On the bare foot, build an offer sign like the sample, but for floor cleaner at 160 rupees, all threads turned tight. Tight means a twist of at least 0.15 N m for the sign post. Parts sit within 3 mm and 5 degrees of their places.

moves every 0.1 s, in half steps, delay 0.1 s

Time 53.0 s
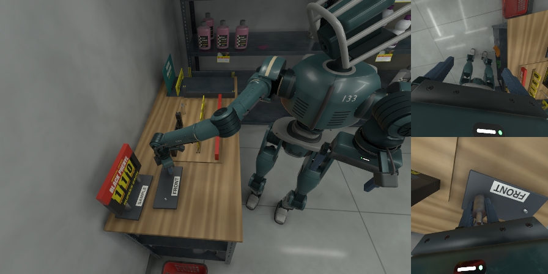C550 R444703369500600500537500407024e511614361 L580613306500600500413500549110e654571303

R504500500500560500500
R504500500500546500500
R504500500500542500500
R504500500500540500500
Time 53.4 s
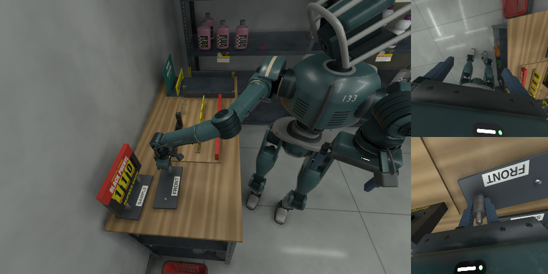C550 R444703369500600500486500401024e512616360 L580613307500600500413500549110e654571303

R504500500500546500500
R504500500500574500500
R504500500500604500500
R504500498500620500500
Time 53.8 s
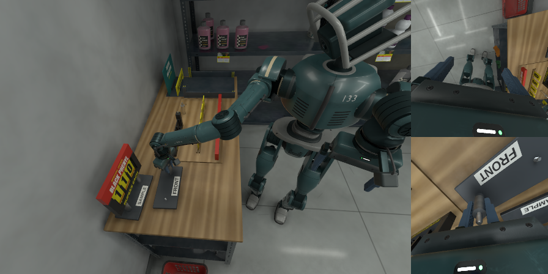C550 R444703370500600500449500414024e512617360 L580613307500600500413500549110e654571303

R504500498500624500500
R504500498500622500500e502500498
R504500498500622500500
R502500498500624500500
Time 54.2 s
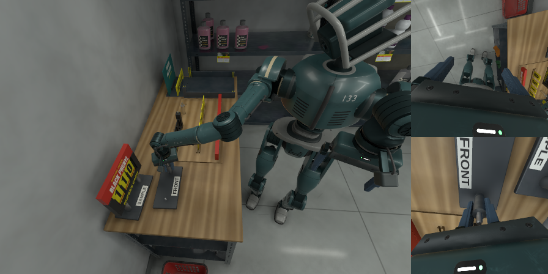C550 R445703370501600500401500485024e513618360 L580613307500600500413500549110e654571303

R502500498500624500500
R502500498500622500500
R502500498500622500500
R502500498500622500500
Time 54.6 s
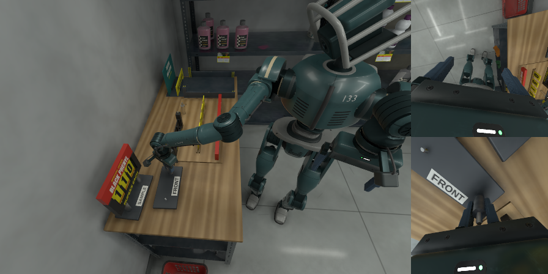C550 R445703370500600500427501568024e513619359 L580613307499600500413500549110e654571303

R502500498500614500510
R500500500500572500508
R500500500500528500500
hold
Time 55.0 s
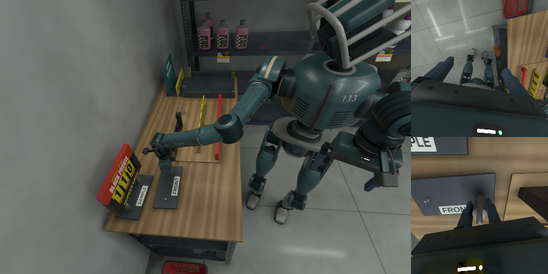C550 R445703369500600500492500600032e514620359 L580613307499600500413500549110e654571303

R500500500500492500500
R500500500500450500500
R500500500500406500500
R500500500500384500500e498488502
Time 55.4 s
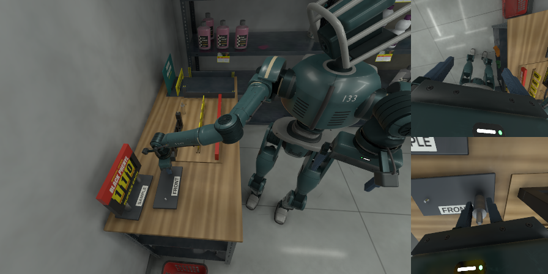C550 R445703369500600500481501598032e514620359 L580613307499600500413500549110e654571303

R500500500500378500500
R500500500500378500500
R500500500500378500500
R500500500500380500500
